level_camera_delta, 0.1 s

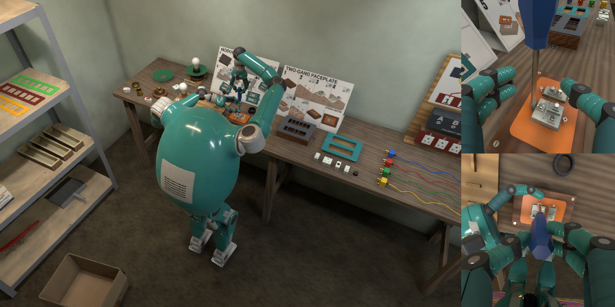R 46 1134 1551, 0 100 1, 96 0 -26, 15, tips 0 -16 145, 12 17 146, -12 16 146. L 45 1257 1549, 94 33 -11, -12 1 -99, 50, tips 0 34 146, 12 -33 147, -12 -33 147. Base. Camera 2171, 0 73 68, 100 0 0

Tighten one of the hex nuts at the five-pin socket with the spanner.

R500495499500486500485t500512495i500489496m500492497 L500500500500500500499t500500500i500499500m500500499 B500500500
